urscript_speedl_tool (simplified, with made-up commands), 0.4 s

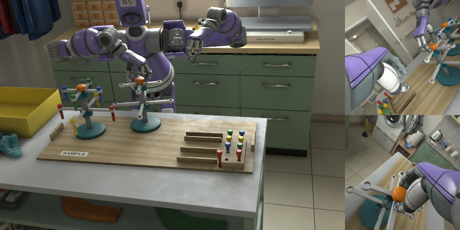R -202 687 1604, -1 100 0, 99 1 -14, 45, tips 14 17 125, 24 76 125, 6 77 126, -10 40 66. L 35 629 1660, -24 92 -29, 59 38 71, 21, tips 15 -29 124, 23 -64 125, 6 -64 126, -10 -40 66. Base. Camera 934, -4 48 88, 100 9 0

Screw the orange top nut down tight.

right: speedl(in_tool([0.001, 0.000, 0.000, 0.00, -0.02, -2.03]), a=5)
right: rq_move(142)
right: set_thumb([0.002, 0.009, 0.000])
right: set_index([0.000, -0.005, 0.000])
right: set_middle([0.000, -0.008, 0.000])
right: set_ring([0.000, 0.000, 0.000])
left: speedl(in_tool([0.000, 0.000, 0.000, 0.00, 0.00, 0.00]), a=5)
left: rq_move(200)
left: set_thumb([0.000, 0.000, 0.000])
left: set_index([0.000, 0.000, 0.000])
left: set_middle([0.000, 0.000, 0.000])
left: set_ring([0.000, 0.000, 0.000])
set_base([0.000, 0.000, 0.000])
